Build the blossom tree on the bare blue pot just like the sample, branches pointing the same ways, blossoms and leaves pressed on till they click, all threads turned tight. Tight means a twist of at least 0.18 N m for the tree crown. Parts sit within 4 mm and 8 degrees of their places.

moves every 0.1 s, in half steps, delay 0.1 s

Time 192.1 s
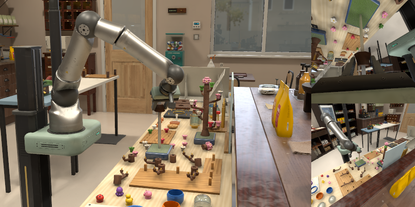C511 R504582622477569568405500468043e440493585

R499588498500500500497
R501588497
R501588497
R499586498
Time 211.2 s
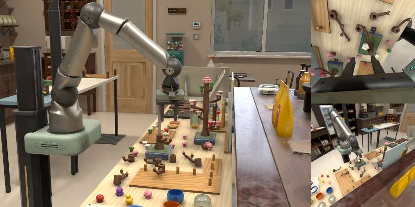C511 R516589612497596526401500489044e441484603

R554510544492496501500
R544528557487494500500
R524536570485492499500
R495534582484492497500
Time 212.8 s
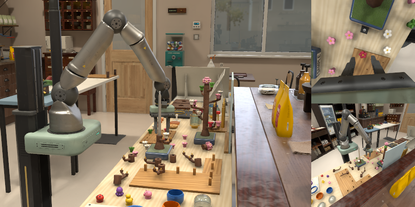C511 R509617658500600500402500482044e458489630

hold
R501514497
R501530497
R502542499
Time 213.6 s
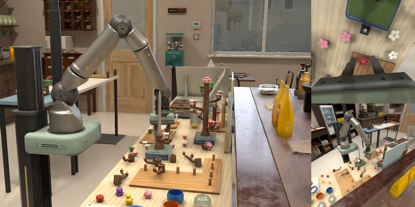C511 R509627658500600500402500482044e464494632

R500502500
hold
R500500500500500500460
R500500500500500500460
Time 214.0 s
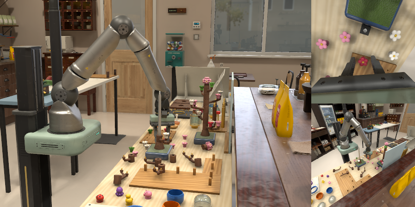C511 R509628658500600500402500482043e465494632

R500500500500500500471
hold
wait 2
R500482500
R502460499
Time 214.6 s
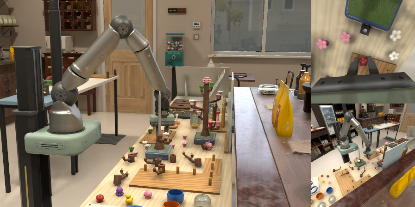C511 R509628658500600500402500482025e465494632

R506434492500504500500
R511416482500508500500
R517408467500512500500
R526412456501516502500
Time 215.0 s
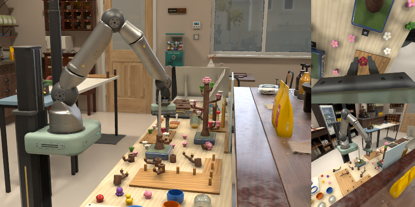C511 R510612655500600500401500486025e457488629

R531418446501520502500
R532424437501522502500
R531428431500524500500
R529434428500526500500
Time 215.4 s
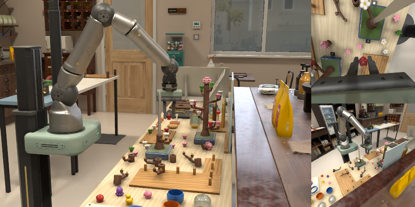C511 R517594642499600501400499502025e447483624

R526436423498528501500
R520442418498530501500
R508452413498532501500
R496464409498532501500
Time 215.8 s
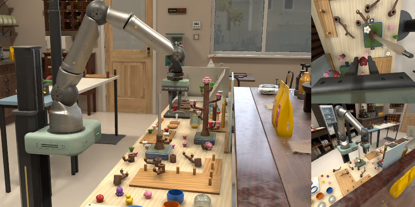C511 R522581625499600500403499524025e443480621

R481486414500530500500
R464506421500526500500
R452528434500520500500
R450548449499514498500
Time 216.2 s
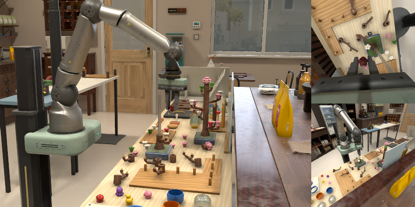C511 R518578608499600500409499542025e438479618

R459568465499510498500
R470578478
R484568488498502501500
R494548496
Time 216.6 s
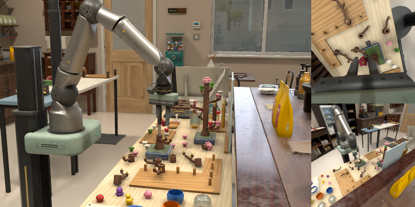C511 R509592600500600500413500549025e438479615

R500524500
hold
hold
hold
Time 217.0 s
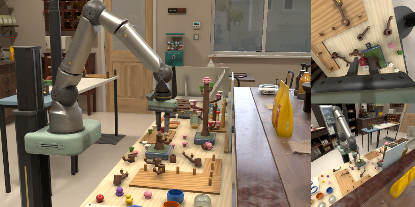C511 R508598599500600500413500550025e441481613

R500510500
R500522500
R500526500
R500524500
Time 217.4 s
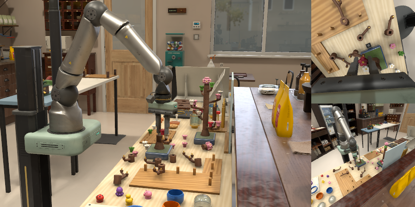C511 R508602599500600500413500550025e442482613

R500522500
R500520500
R500518500
R500516500
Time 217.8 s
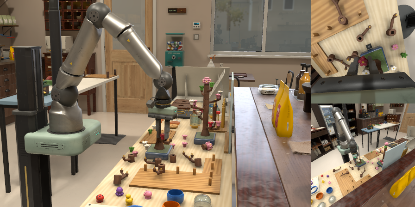C511 R508606599500600500413500550025e445483611

R498518501
R499520503
R499520503
R499518503
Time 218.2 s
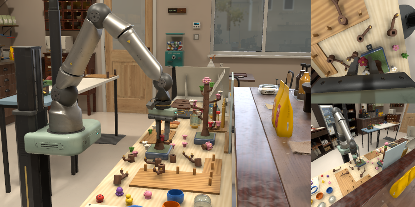C511 R508607599500600500413500550025e446484611

R499510504
R499500504
R499490504
R499484503
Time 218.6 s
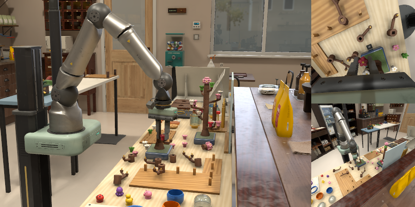C511 R508606599500600499413501550025e445484611

R499488503
hold
hold
R501506502
R501512502502500499510
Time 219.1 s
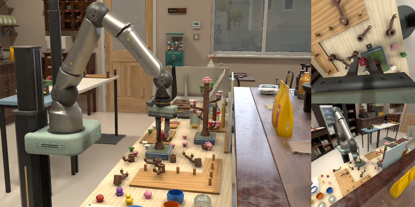C511 R508604599500600499413501550025e444483612

R499510503503500501509
hold
hold
R502496499
